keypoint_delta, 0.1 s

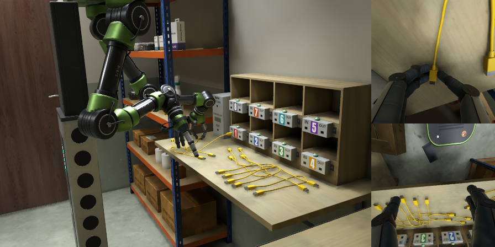R -11 417 1294, 24 97 11, -42 0 91, 126, tips 0 -75 146, 12 74 147, -12 74 147. L 55 523 1844, 8 99 13, -96 4 26, 13, tips 0 16 146, 12 -14 147, -12 -15 147. Base. Camera 1402, -1 23 97, 100 5 0

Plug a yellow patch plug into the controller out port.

R500500500500500500500500500t500500500i500500500m500500500 L500502500512499497487500503t500488494i500509496m500509496 B500500500
